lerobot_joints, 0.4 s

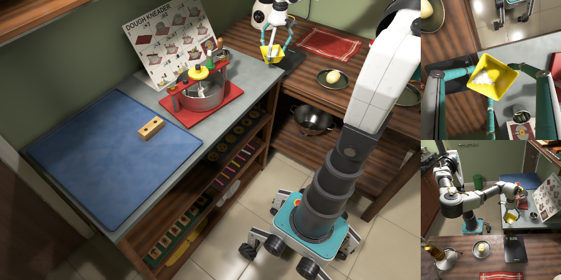R joints 89 70 -103 120 82 -76 5, 487 -345 927, 2 2 -100, 69 72 2, 84, tips 0 -43 199, 44 25 199, -44 24 200. Torso joints 424. Base. Camera -15 664 1677, 42 -47 -78, -78 -63 -5
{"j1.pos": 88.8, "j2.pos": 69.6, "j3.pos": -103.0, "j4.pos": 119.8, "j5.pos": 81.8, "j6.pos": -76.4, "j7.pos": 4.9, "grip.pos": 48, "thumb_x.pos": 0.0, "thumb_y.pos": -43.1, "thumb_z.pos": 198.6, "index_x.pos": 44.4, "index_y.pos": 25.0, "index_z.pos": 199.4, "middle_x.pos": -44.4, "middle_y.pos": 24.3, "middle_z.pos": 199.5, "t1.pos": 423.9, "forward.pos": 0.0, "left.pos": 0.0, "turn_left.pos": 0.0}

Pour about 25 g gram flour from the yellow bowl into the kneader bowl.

{"j1.pos": 93.2, "j2.pos": 61.2, "j3.pos": -101.1, "j4.pos": 127.9, "j5.pos": 85.2, "j6.pos": -81.1, "j7.pos": 29.0, "grip.pos": 40, "thumb_x.pos": 0.0, "thumb_y.pos": -36.1, "thumb_z.pos": 198.2, "index_x.pos": 28.7, "index_y.pos": 18.5, "index_z.pos": 198.2, "middle_x.pos": -29.3, "middle_y.pos": 17.7, "middle_z.pos": 198.4, "t1.pos": 423.5, "forward.pos": 0.0, "left.pos": -0.1, "turn_left.pos": 0.0}
